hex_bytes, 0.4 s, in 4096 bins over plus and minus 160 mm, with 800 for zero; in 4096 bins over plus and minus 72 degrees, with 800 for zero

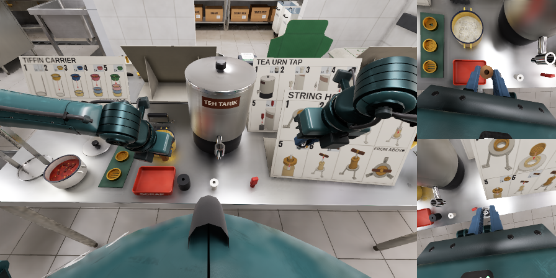R 233 320 284, 0 92 38, 100 0 -1, 16. L -133 398 311, 9 90 42, 98 -1 -20, 28. Base. Head 0 48. Camera 561, 0 74 67, 100 0 0

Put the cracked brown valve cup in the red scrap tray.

800800800800800800EA25D95EEA8982D807792C8E800800800800800
